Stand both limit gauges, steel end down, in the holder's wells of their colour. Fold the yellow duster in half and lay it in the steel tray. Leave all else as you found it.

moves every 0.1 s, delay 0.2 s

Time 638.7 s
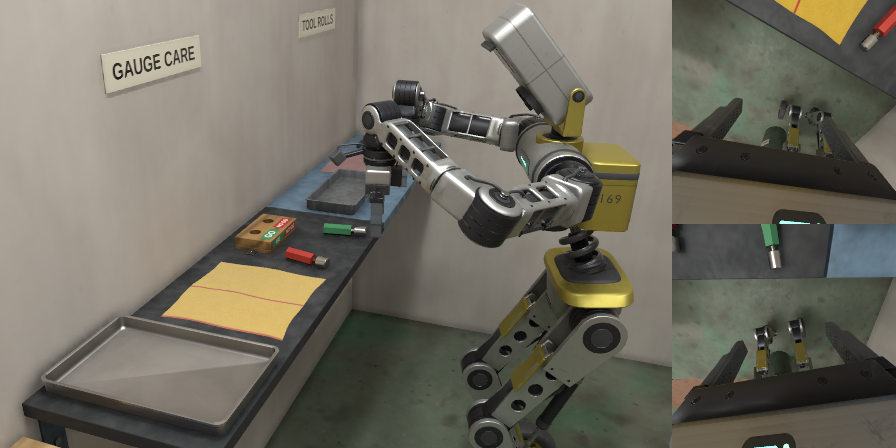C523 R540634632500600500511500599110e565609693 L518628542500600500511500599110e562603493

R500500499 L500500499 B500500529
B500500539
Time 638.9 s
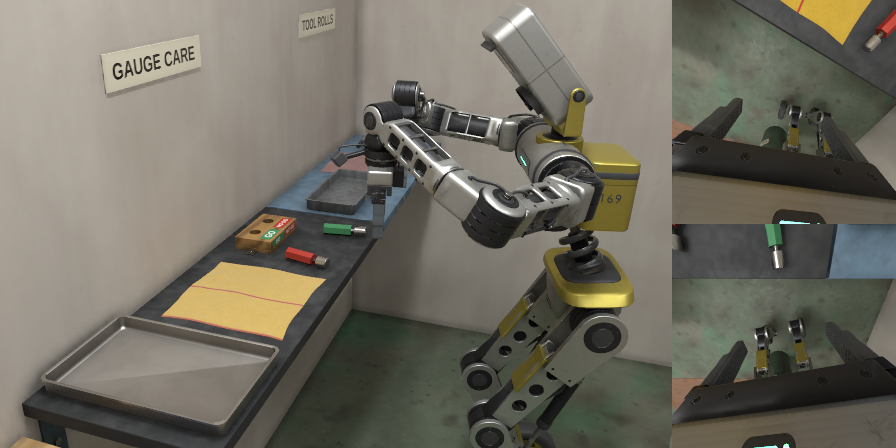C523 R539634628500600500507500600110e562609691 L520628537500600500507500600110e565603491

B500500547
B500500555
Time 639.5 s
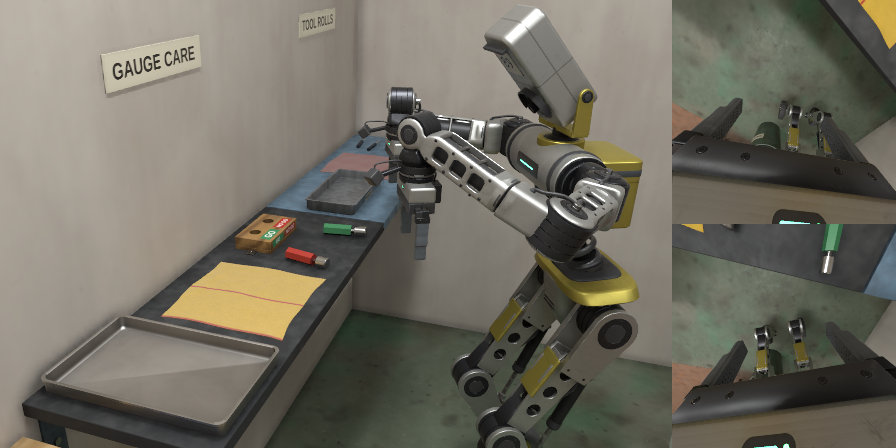C523 R534634604500600500484500599110e542609670 L538628512500600500484500599110e593603477

B500500578
B500500579
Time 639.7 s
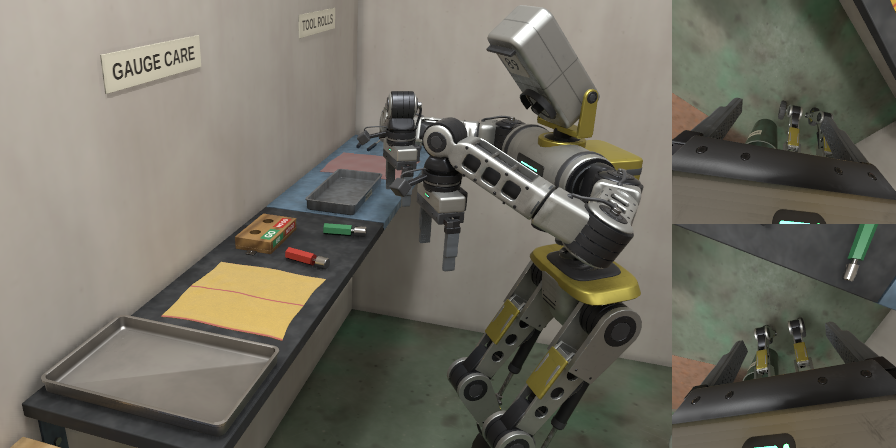C523 R534634590500600500470500595110e534609659 L551628499500600500470500595110e607603473

B500500579
B500500578
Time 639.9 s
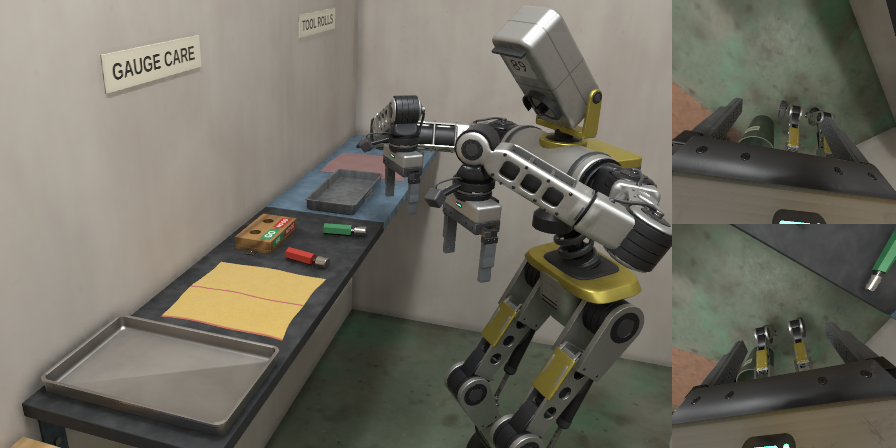C523 R535634580500600500461500592110e527609646 L560628492500600500461500592110e623603470

B500500575
B500500570
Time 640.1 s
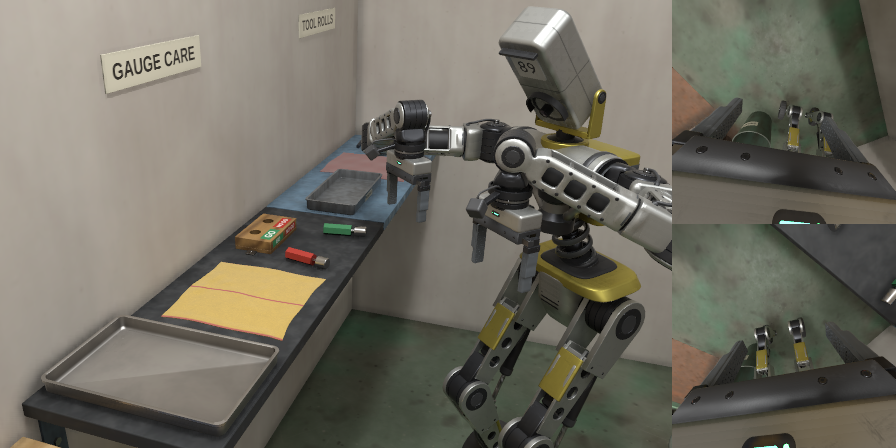C523 R538634569500600500450500587110e522609632 L574628483500600500450500587110e638603470

B500500565
B500500560
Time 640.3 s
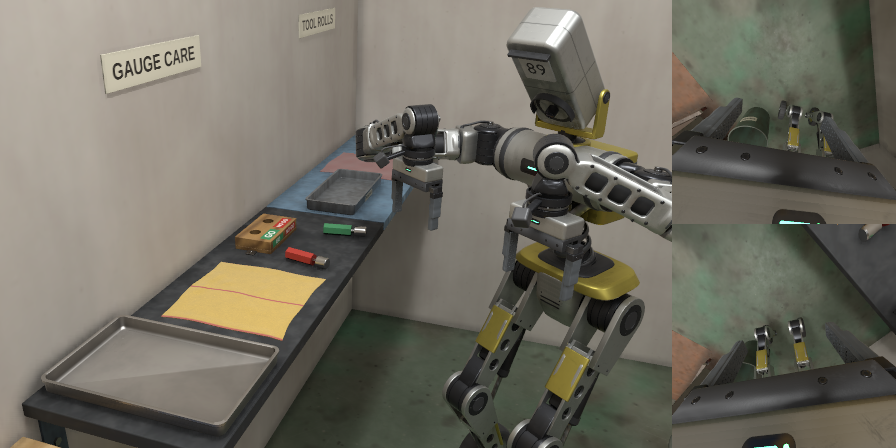C523 R542634558500600500441500581110e519609620 L587628477500600500441500581110e652603471

B500500553
B500500544
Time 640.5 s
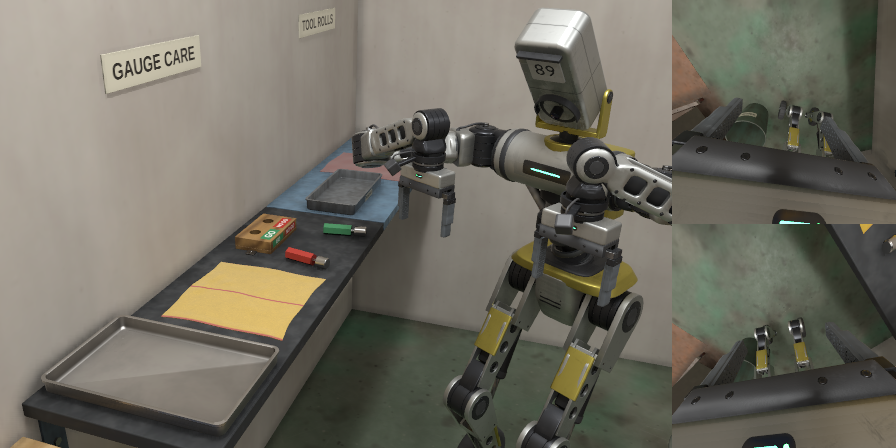C523 R546634549500600500434500575110e517609609 L598628473500600500433500575110e664603473

L499500500 B500500535
R499500501 B500500526
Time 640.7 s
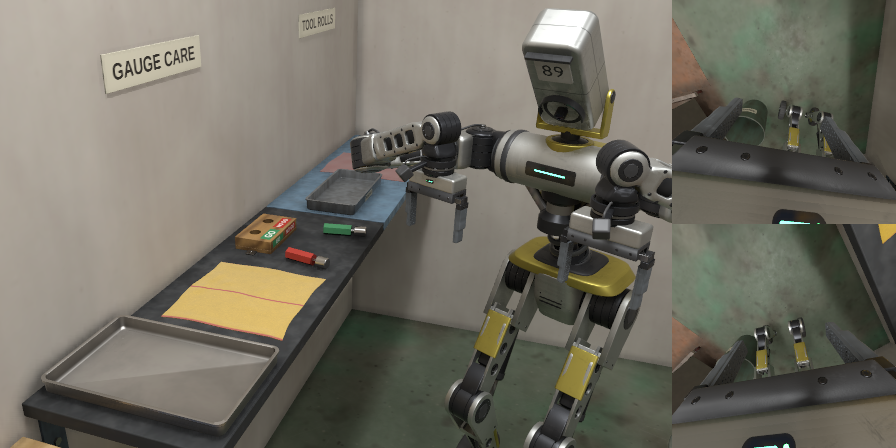C523 R550634542500600500428500569110e516609600 L609628471500600500427500569110e673603475

B500500517
L499500501 B500500508
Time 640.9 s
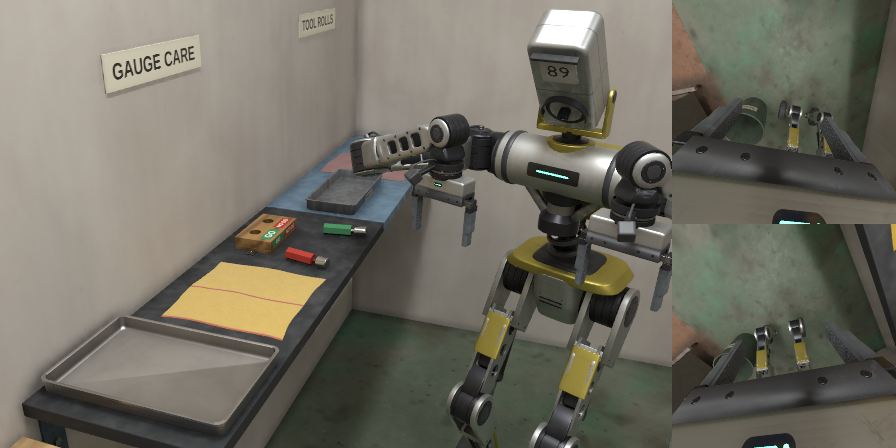C523 R552634539500600500425500566110e516609595 L613628470500600500425500566110e678603477

B505500501
B513500499
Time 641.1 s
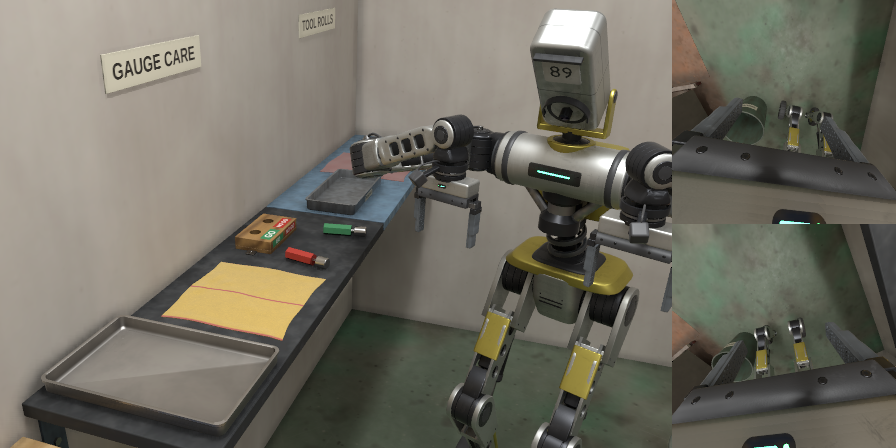C523 R552634539500600500425500566110e516609594 L614628470500600500424500566110e679603478

B524500500
B534500500
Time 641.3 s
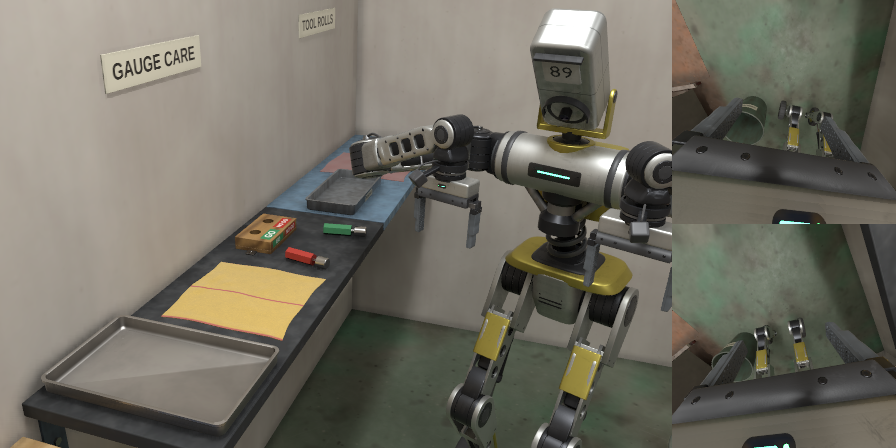C523 R551634537500600500425500566110e515609592 L612628468500600500425500566110e677603476

B543500500
B550500500
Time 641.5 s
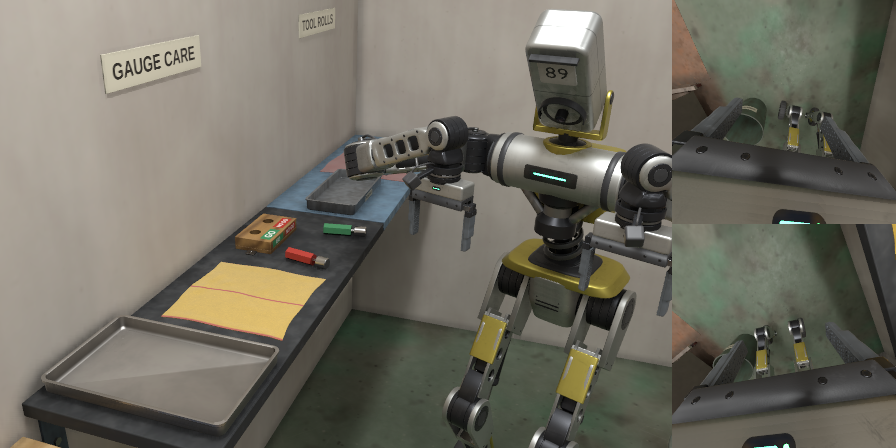C523 R546634532500600500425500566110e510609587 L608628463500600500425500566110e673603470

B557500500
B562500500
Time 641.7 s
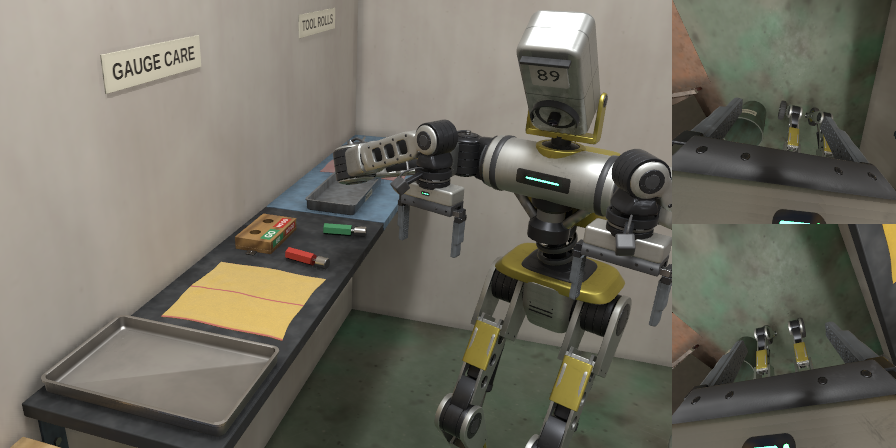C523 R539634524500600500425500566110e503609579 L600628455500600500425500566110e665603462

B565500500
B566500500
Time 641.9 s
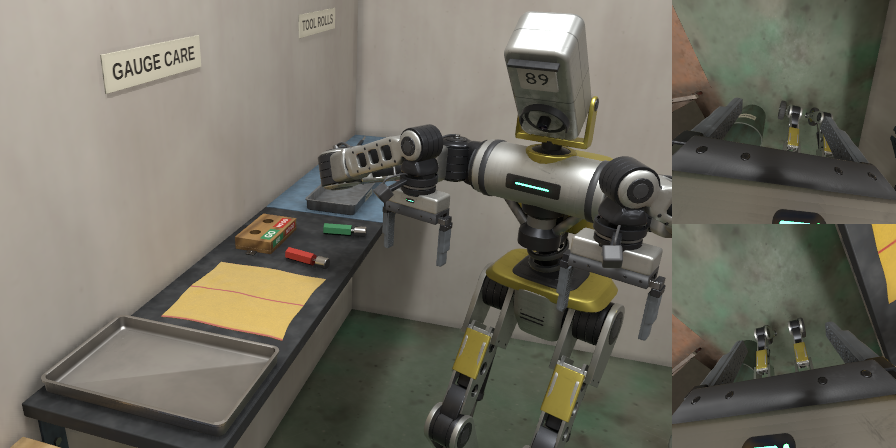C523 R530634513500600500425500566110e494609568 L591628444500600500425500566110e656603452

B566500500
B564500500
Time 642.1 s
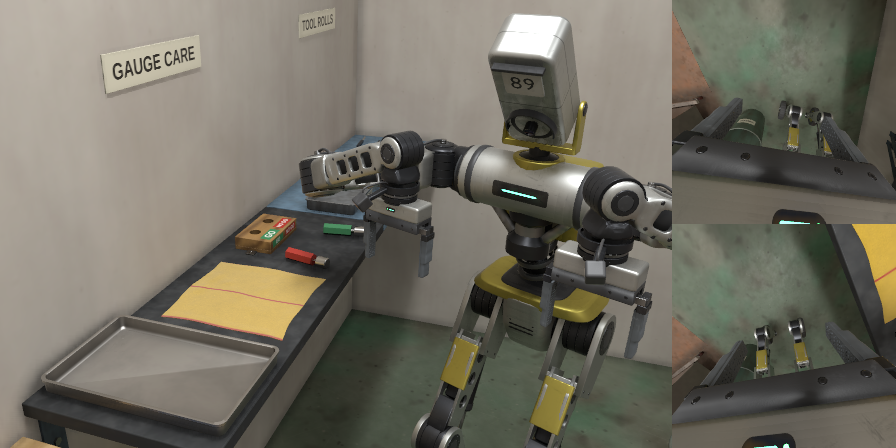C523 R520634502500600500425500566110e484609557 L582628433500600500425500566110e647603441

B561500500
B556500500
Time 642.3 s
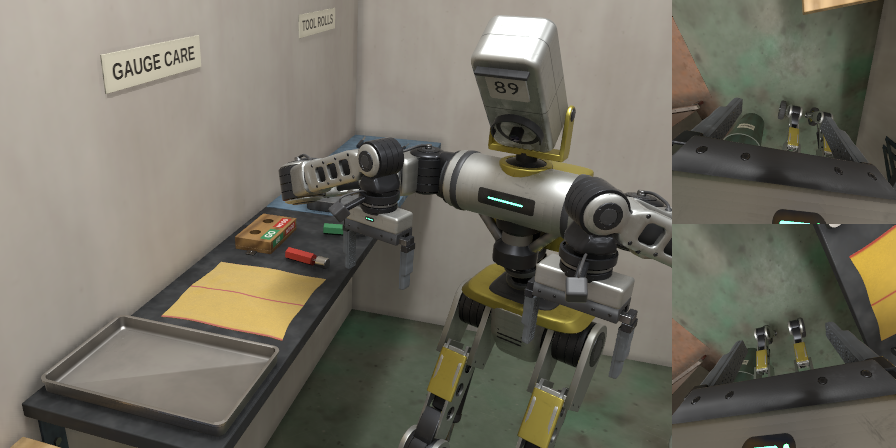C523 R508634489500600500425500566110e475609546 L570628420500600500425500566110e637603430

B550500500
B542500500
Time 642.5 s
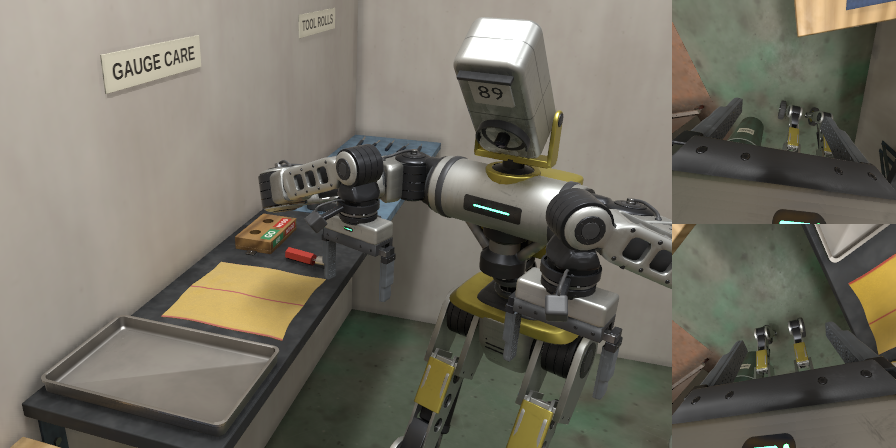C523 R500634479500600500425500566110e466609537 L562628410500600500425500566110e629603420

B534500500
B524500500
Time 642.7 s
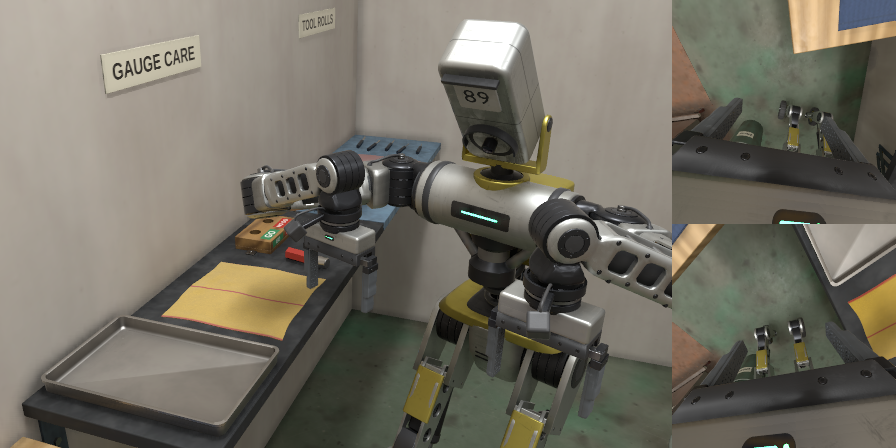C523 R494634473500600500425500566110e460609529 L556628404500600500425500566110e622603413

B514500500
B505500499
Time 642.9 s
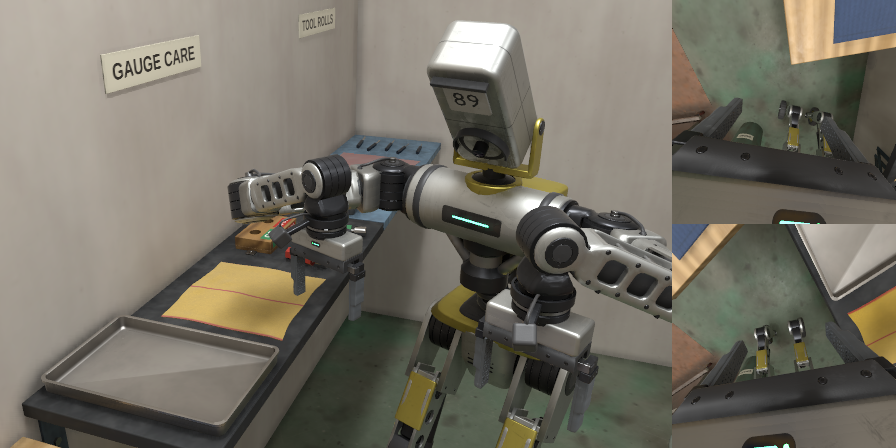C523 R491634469500600500425500566110e456609525 L553628400500600500425500566110e619603409

B500500494
B499500485
